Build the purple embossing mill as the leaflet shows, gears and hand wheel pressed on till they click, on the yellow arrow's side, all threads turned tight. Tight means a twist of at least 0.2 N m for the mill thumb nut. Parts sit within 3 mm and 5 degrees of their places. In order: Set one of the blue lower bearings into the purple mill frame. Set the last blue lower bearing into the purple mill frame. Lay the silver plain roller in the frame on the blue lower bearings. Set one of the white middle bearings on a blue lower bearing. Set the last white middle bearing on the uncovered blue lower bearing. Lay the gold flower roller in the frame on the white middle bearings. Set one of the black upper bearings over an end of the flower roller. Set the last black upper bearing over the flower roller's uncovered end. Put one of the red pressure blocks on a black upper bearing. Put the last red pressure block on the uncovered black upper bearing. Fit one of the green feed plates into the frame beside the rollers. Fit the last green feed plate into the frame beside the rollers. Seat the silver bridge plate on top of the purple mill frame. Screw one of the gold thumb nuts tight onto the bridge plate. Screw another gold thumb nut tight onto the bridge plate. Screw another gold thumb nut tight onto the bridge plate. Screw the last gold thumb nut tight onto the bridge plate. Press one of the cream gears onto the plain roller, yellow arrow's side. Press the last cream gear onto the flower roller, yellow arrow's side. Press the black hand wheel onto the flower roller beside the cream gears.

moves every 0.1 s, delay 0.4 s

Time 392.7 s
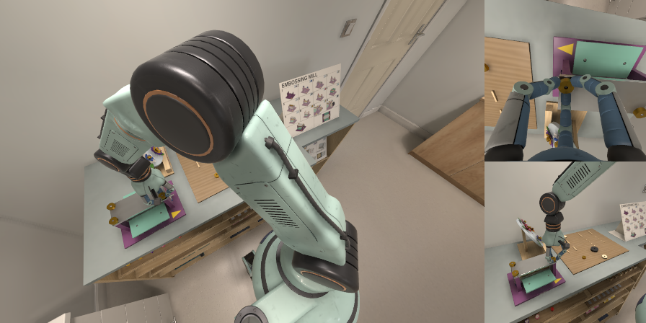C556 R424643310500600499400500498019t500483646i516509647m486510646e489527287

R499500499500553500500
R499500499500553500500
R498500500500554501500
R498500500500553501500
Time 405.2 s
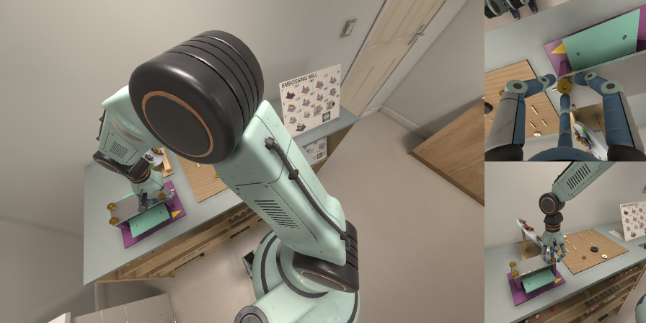C556 R424643310500600500402500520036t500474646i523513646m477513647e489527286

R500500500500447500500
R500500500500446500500
R500500500500445500500
R500500500500447500500
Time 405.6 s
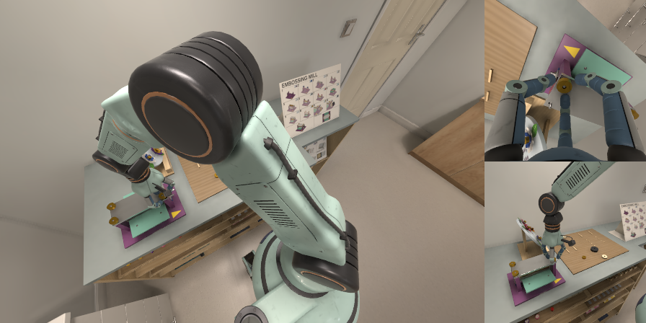C556 R424643310500600500420500440036t500474646i523513646m477513647e489527286

R500500500500447500500
R500500500500446500500
R500500500500446500500
R501500500500446500500
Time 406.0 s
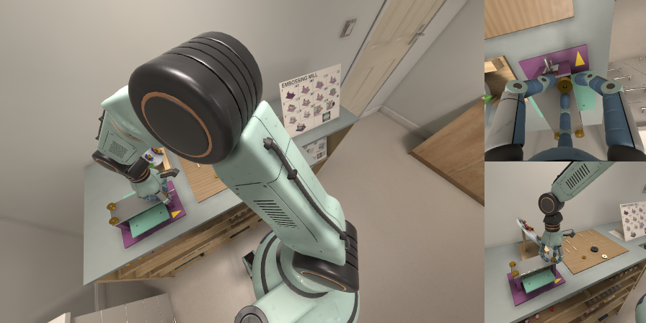C556 R424643310500600500489500401036t500474646i523513646m477513647e489527286

R501500500500459500500
R500500500500480501500
hold
hold
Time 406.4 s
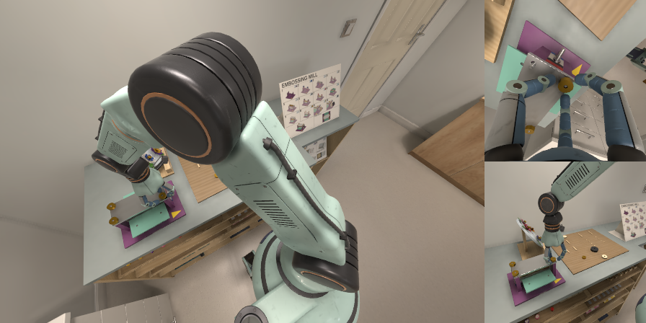C556 R424643310501600500565499424036t500474646i523513646m477513647e489527286

hold
hold
hold
hold
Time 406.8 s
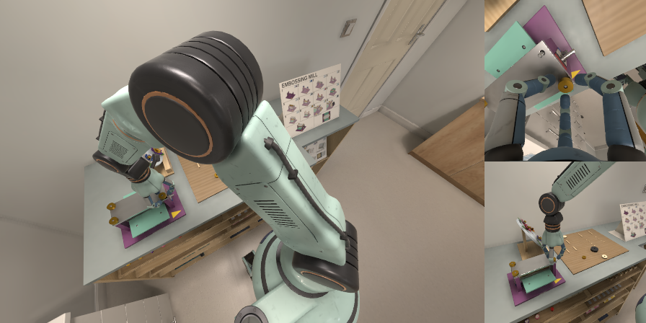C556 R424643310500600500584500446036t500474646i523513646m477513647e489527286

Rt500505500i496498500m505497500
R500500500500500499500
Rt500505500i496498500m505497500
R500501500t500505500i496498500m505497500
Rt500505500i496498500m505497500
R500500501501504500500t500505500i498499500m505497500
R500500500501523500500t500502499i497498499m504498498
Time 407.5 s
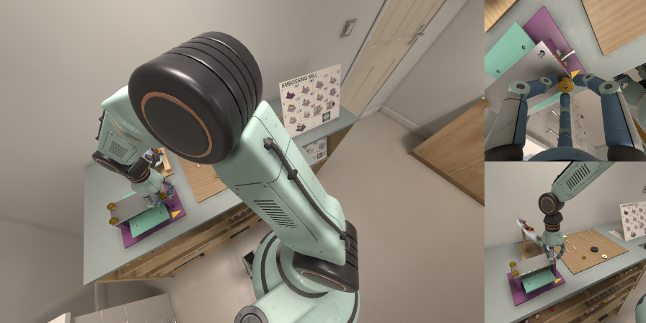C556 R424643310501600500584499445028t500478646i520511647m481511647e489527286

R500501500500543500500t500507496i491494495m510494494
R500501500499552500500t500510494i485492492m514491491
R500500500500554500500t500512494i484493491m515490491
R500500500500555500500t500513494i483492491m515489490
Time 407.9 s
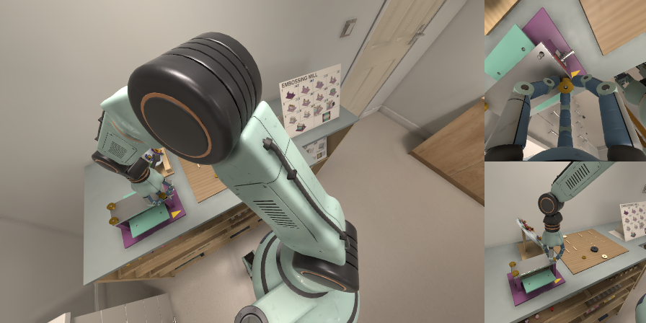C556 R424643310501600501580500439022t500482647i518510647m484510648e489527286

R500499500500554500500t500513494i482492491m516488490
R500499500500554500500
R500499500500555500500
R501499500500554500500
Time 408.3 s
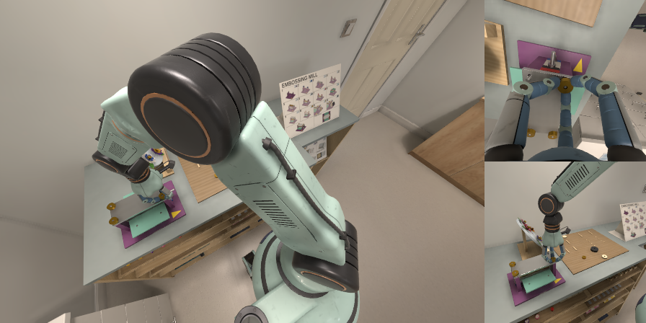C556 R424643310501600500513500401020t500482646i517509646m486509646e489527286

R500499500500555500500
R500499500500555500500
R500499500500554500500
R500499499500554501500
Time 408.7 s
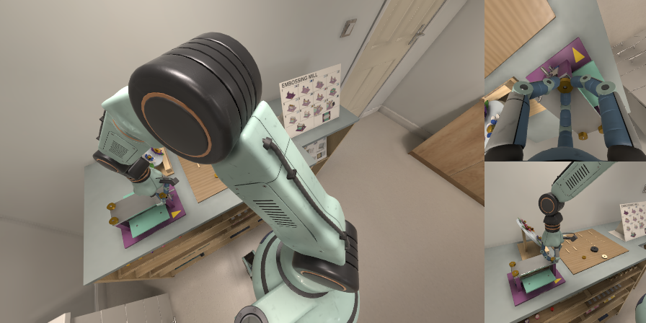C556 R424643310500600499436500423019t500482646i516509646m486509646e489527287

R500499499500555501500
R500499500499554500500
R500499500499554500500
R500499499500554500500
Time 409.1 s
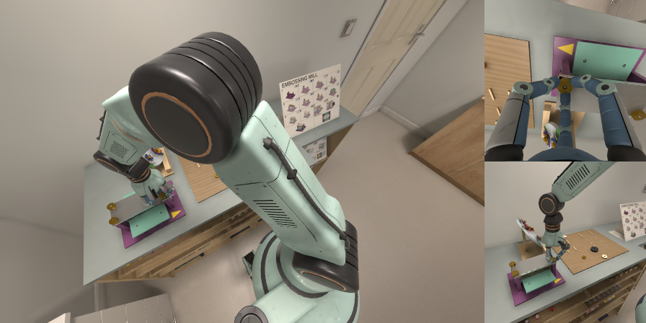C556 R424643310500600500400500495019t500482646i516509646m486509646e489527287

R500499499500554500500
R500499499500555500500
R499499499500554500500i484491492m516487490
R499499499501554501500
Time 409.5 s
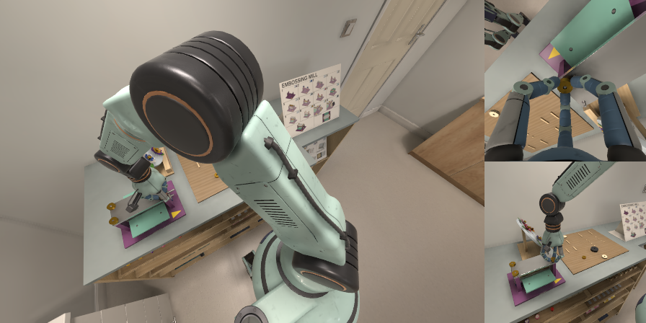C556 R424643310500600500429500570019t500482646i516509646m485508646e489527287

R499499499501554501500
R499499499500554500500
R499499500499554500500
R499499500500554500500
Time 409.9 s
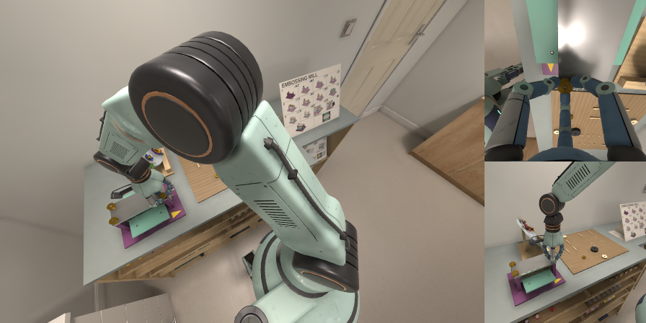C556 R424643310500600500494500600019t500482646i516509646m485509647e489527286

R499499500500554500500
R499499499500554501500
R499499500500551501500
R499499500500532500500
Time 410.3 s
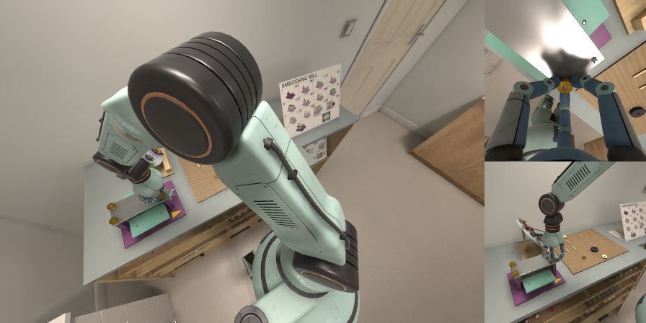C556 R424643310501600501576499565019t500482646i515509646m485508647e489527286

hold
hold
R499499500500500500500
hold
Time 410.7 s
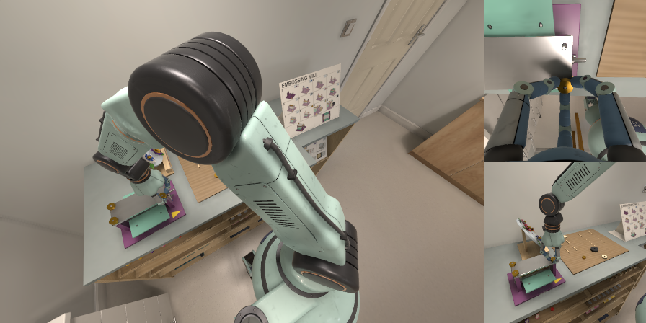C556 R424643310501600500600499495019t500482646i516509646m485508647e489527286

Rt500510495i488492493m513491492
Rt500503499i496497498m505497498
Rt500499500i501501500m499500500
Rt500497500i502502500m497501500
Rt500495500i504502500m496502500
Rt500493500i506503499m493504499
Rt500495500i504502499
Ri502501500m497502500
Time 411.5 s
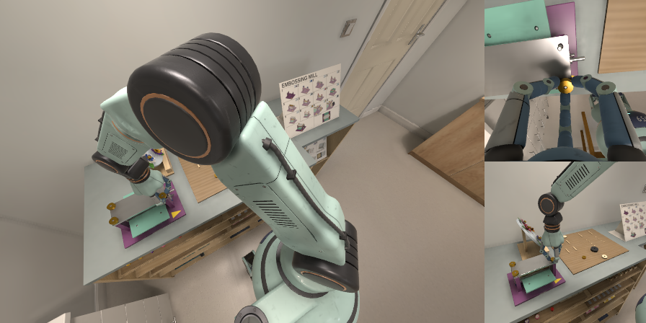C556 R424643310501600500600499491023t500481646i517511647m483509647e488527286

R501500500500496500500
R501500500500477500500
R500500500500457500500
R500500500500448500500
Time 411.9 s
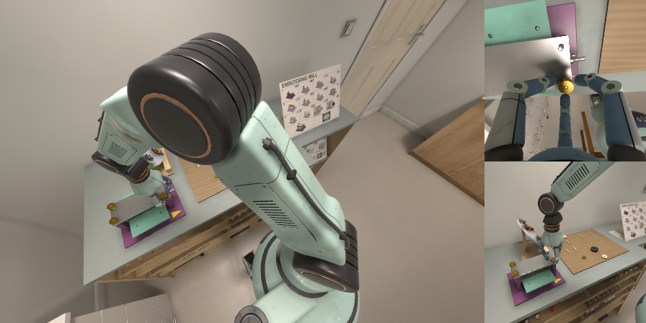C556 R424643310501600500600499491036t500475646i522513646m477513646e489527286

R500500500500446500500
R500500500500446500500
R500500500500445500500
R500500500500445500500
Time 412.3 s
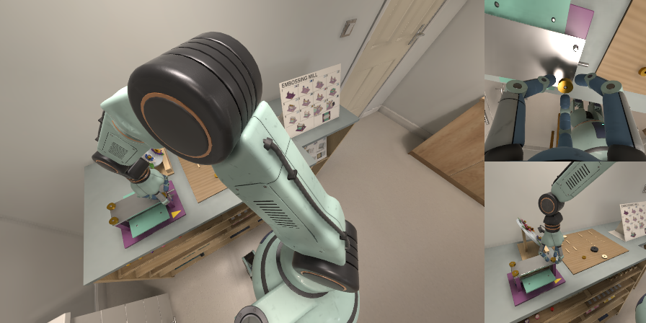C556 R424643310501600501594499535036t500474646i522513646m477513647e489527286

R500500500500445500500
R500500500500446500500
R500500500500446500500
R500500500500447500500
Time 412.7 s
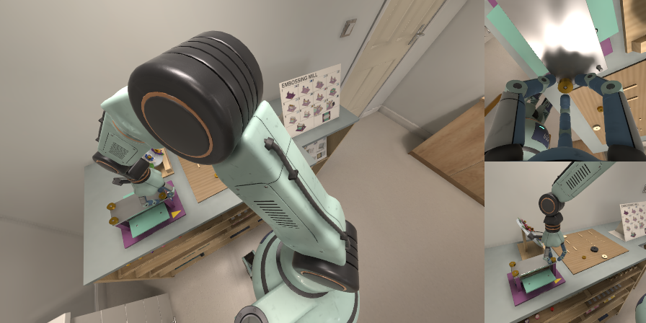C556 R424643310500600501537499593036t500474646i522513646m477513647e489527286

R500500501500446500500
R500500501500446500500
R500500500500445500500
R500500500500445500500
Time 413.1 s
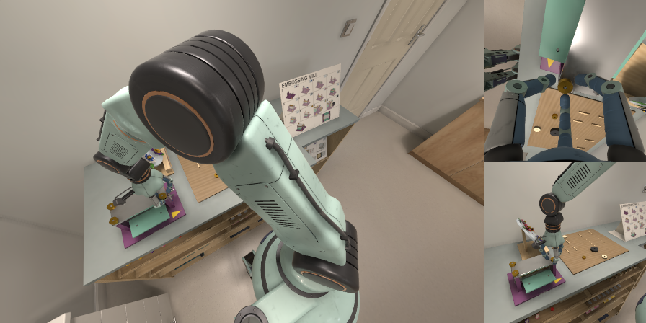C556 R424643310499600500457499590036t500474646i522513646m477513647e489527286

R500500500500446499500
R500500500500446499500
R499500500500446500500
R500500500500446500500
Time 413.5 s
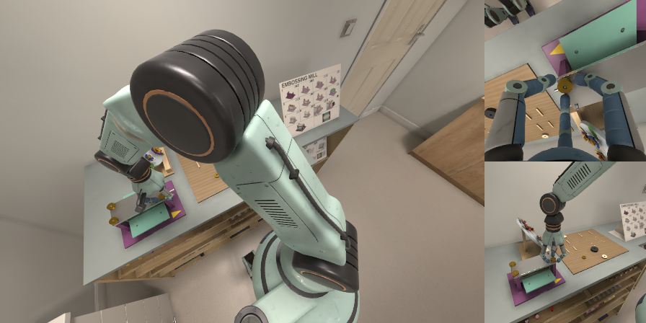C556 R424643310499600500404499529036t500474646i522513646m477513647e489527286

R500500500500446500500
R500500499500445500500
R500500499500446500500
R500500500500446500500
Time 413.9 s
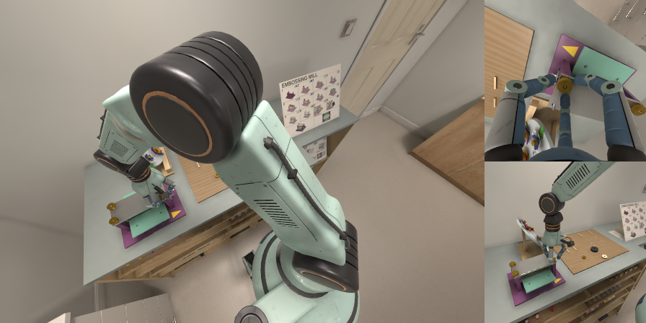C556 R424643310500600499414500450036t500474646i522513646m477513647e489527287

R500500500500447500500
R500500500500445500500
R500500500501446500500
R500500500501446500500
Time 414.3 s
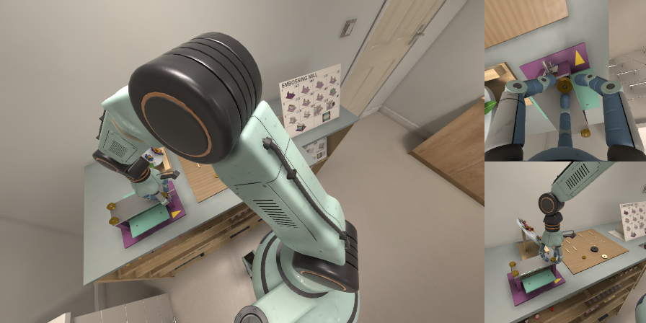C556 R424643310501600499479499402036t500474646i522513646m477513647e489527287

R500500500500449500500
R500500500499468500500
hold
hold
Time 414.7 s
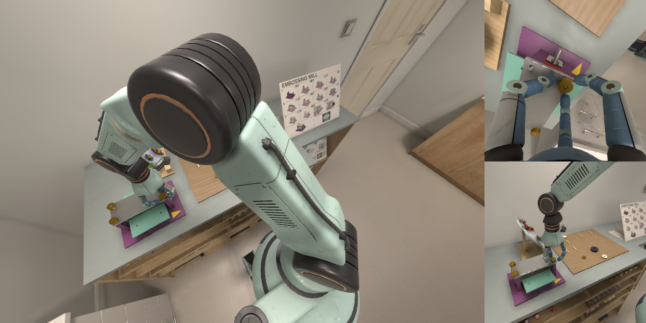C556 R424643310501600500558499418036t500474646i522513646m477513647e488527286

hold
hold
hold
hold
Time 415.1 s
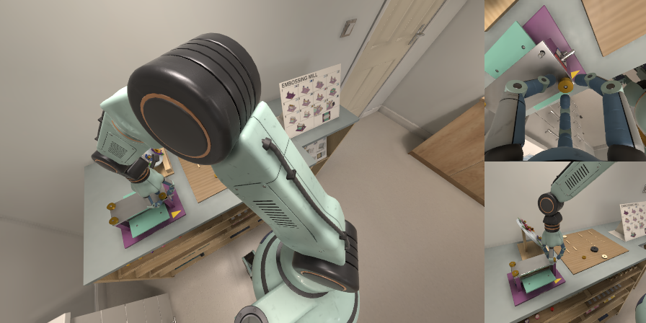C556 R424643310501600500584499446036t500474646i522513646m477513647e488527286

Rt500504500i496497500m505497500
R500501500
Rt500504500i496497500m505497499
R500501500500500501500t500504500i496498500m505497499
Rt500504500i496498500m505498500
R500500500500503500500t500504500i498499500m504498500
R500500500500523500500t500501500i498499499m501500500
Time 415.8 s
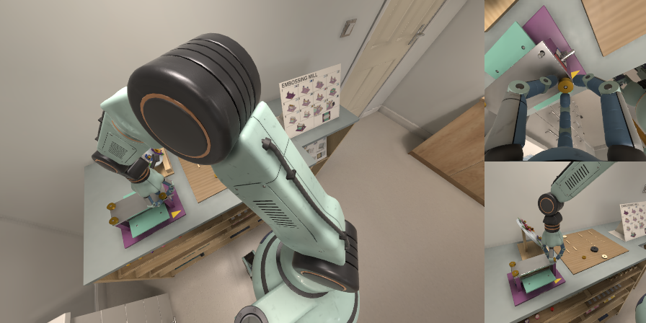C556 R424643310501600500584499446028t500478646i519511647m481511647e488528286

R500501500500543500500t500505498i492495496m507496496
R501501500500553500500t500510495i484492492m513492492
R500500500500554500500t500513494i481491490m516489490
R500500500500554500500t500513493
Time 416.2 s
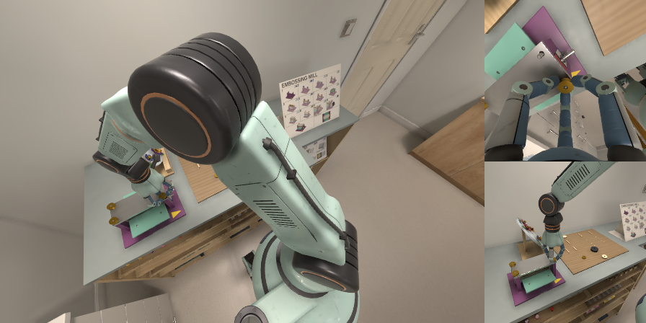C556 R424644310501600500581499441022t500481647i518510647m484509647e489527286

R500500500500554500500i482493491
R500499500500554500500
R500499500500555500500t500512494m516491491
R500499500500554500500
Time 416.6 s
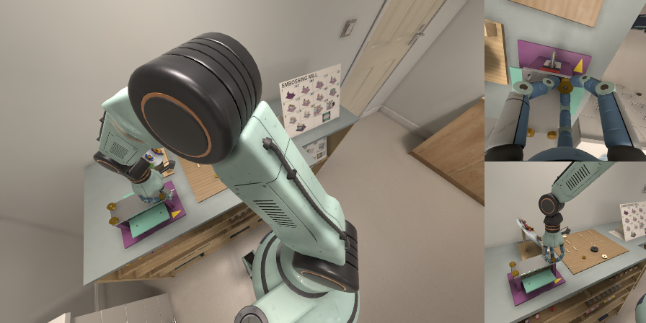C556 R424644310500600500524500403020t500482646i516508646m485508646e489527286

R500499500499554500500
R500499499499554500500
R500499499500554500500
R500499499500554500500
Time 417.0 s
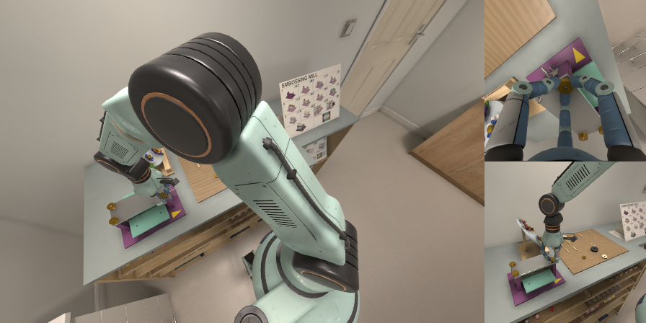C556 R424644310500600500437500423019t500482646i516508646m485508646e489527286

R499499500500554500500
R499499500500555500500
R500499500500555500500
R500499500500554500500
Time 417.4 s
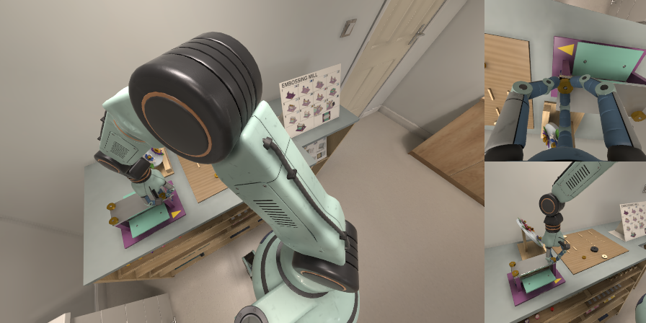C556 R424644310500600499400500494019t500482646i516508646m485508646e489527287

R499499500500554500500
R499499500500553501500
R500499500500555501500
R500499500500555500500
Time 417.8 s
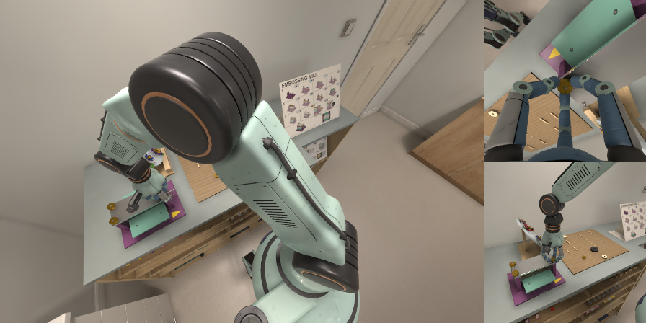C556 R424644310500600500429500570019t500482646i515508646m485508646e489527287

R499499500500555500500
R499499500500554500500
R500499500500554500500
R500499500500554501500
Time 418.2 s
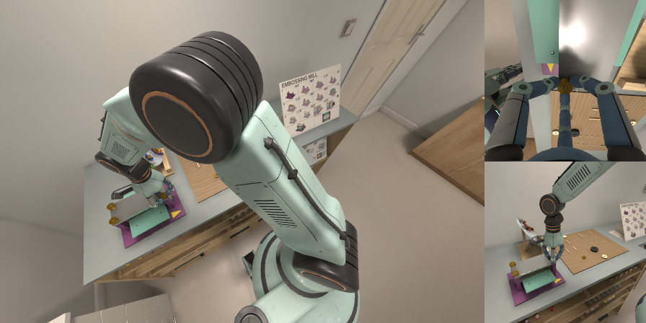C556 R424644310500600500503500600019t500482646i515508646m485508646e489527287

R500499500500554501500
R500499500500555500500i483493491m517490490
R499499500500551500500
R499499500500531500500
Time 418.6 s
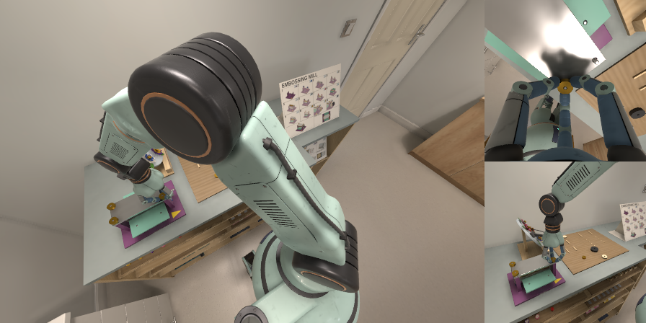C556 R424644310500600500575500566019t500482646i515508646m485508646e489527286

R500499500500511500500
hold
hold
hold
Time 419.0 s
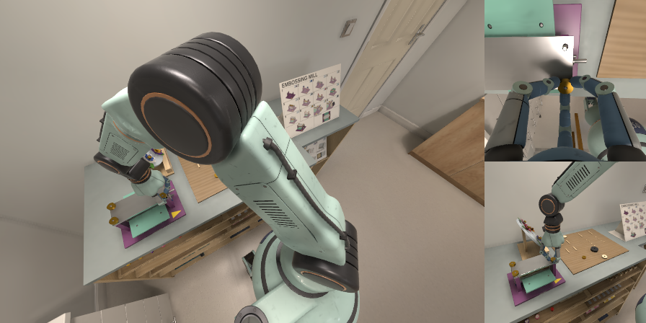C556 R424644310500600501600500496019t500482645i515509646m485508646e489527286

hold
R500498500
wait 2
Rt500509496i487494494m513493493
Rt500503499i496498498m505497498
Rt500499500i501500500m499500500
Rt500497500i503502500m497501500
Rt500495500i504502500m496502500
Rt500493500i506504499m494504499
Rt500496500i504503500m495504500
